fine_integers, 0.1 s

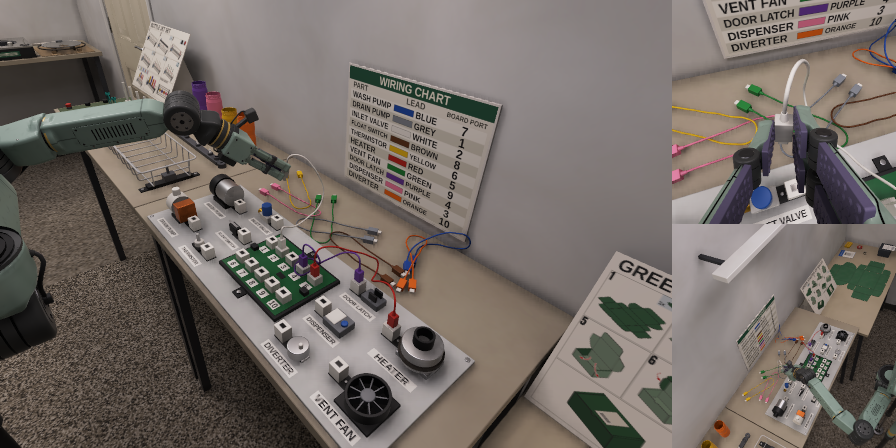R 790 150 1028, 74 -24 -63, -31 -95 0, 15. Base. Camera 314 -561 1450, 57 60 -57, 74 -67 3
78990,14968,102813,26828,-4284,12826,1508,0,0,0

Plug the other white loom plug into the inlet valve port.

77790,14870,102613,26904,-2960,13781,9,-2,1,0
